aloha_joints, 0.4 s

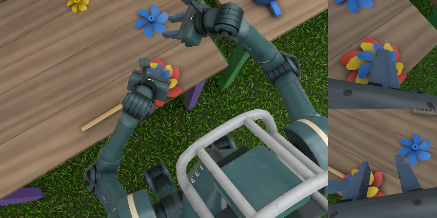R joints 53 19 -29 110 -129 95 7, 525 -53 224, 49 51 -71, 72 -69 0, 40. L joints 31 16 -34 126 -148 93 13, 446 20 130, 52 -48 -71, -67 -74 1, 0. Torso joints 262. Base. Camera 132 137 1119, 20 -9 -98, -40 -92 0
[0.546, 0.272, -0.598, 2.206, -2.575, 1.626, 0.225, 0.00, 0.918, 0.324, -0.508, 1.918, -2.248, 1.658, 0.118, 0.36, 0.262, 0.000, 0.000, 0.000]

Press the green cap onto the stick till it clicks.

[0.535, 0.277, -0.602, 2.205, -2.580, 1.613, 0.222, 0.00, 0.919, 0.323, -0.508, 1.917, -2.248, 1.658, 0.118, 0.36, 0.262, 0.000, 0.000, 0.000]
